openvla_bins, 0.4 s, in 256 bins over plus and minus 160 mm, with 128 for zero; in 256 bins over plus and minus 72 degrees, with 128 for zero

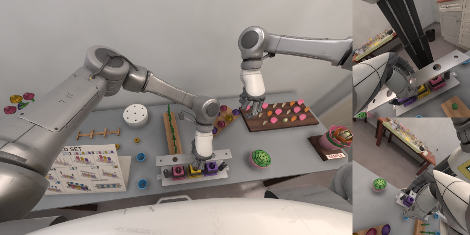R 275 -42 566, 0 57 82, 11 82 -57, 58, tips 13 14 134, 26 88 136, 7 88 135, -11 44 71. L 77 170 610, -13 57 81, -11 -82 56, 36, tips 14 -24 134, 26 -76 135, 7 -76 135, -11 -47 60. Base. Head -6 55. Camera 785, 0 -57 -82

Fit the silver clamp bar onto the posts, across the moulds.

128 128 128 128 128 128 143 128 128 128 128 128 128 128 128 128 128 128 128 138 156 144 128 128 127 52 128 128 128 128 128 128 128 128 128 128 128 128 128 128 128 128 128
